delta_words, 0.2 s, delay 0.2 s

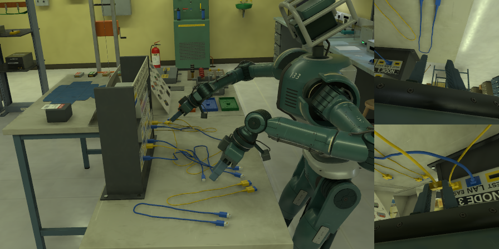R -82 637 1710, -70 67 24, -32 0 -95, 23. L 65 556 1017, -56 82 15, -26 -1 -97, 37. Base. Camera 1615, -1 37 93, 100 3 0

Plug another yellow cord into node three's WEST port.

R left 16 down 3 near 98 ccw 16 tipleft 1 close 23 L right 0 B500500500
